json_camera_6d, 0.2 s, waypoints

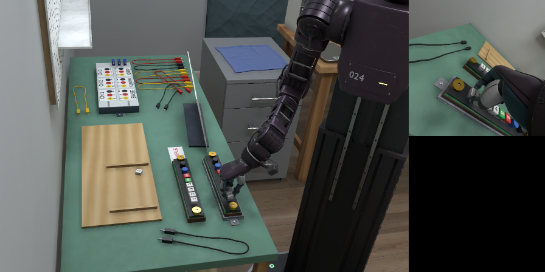R 72 167 1315, -7 84 54, -98 3 -18, 4, tips 10 27 104, 14 51 105, 6 37 53, -9 36 47, -18 36 43. Base. Camera 896, 7 -84 -54
{"arm": {"position": [0.072, 0.167, 1.315], "rotation": [0.164, 0.542, -0.825, -0.984, 0.027, -0.177], "gripper": 0.004, "thumb": [0.010, 0.027, 0.104], "index": [0.014, 0.051, 0.105], "middle": [0.006, 0.037, 0.053], "ring": [-0.009, 0.036, 0.047], "little": [-0.018, 0.036, 0.043]}, "base": [0.000, 0.000, 0.000]}

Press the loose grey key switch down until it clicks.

{"arm": {"position": [0.072, 0.161, 1.312], "rotation": [0.168, 0.542, -0.823, -0.983, 0.029, -0.182], "gripper": 0.000, "thumb": [0.017, 0.059, 0.088], "index": [0.019, 0.021, 0.089], "middle": [0.006, 0.037, 0.053], "ring": [-0.008, 0.035, 0.048], "little": [-0.018, 0.035, 0.043]}, "base": [0.000, -0.001, 0.001]}
